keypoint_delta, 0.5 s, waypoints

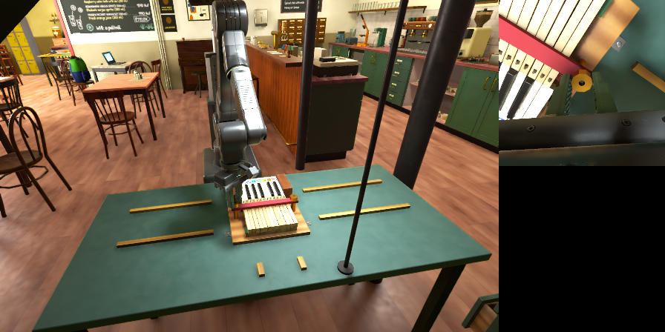R -62 494 656, 0 100 0, -67 0 -74, 24. Base. Camera 1323, -2 49 87, 100 3 0

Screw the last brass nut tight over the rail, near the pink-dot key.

R500502499524499494477499508 B500500500
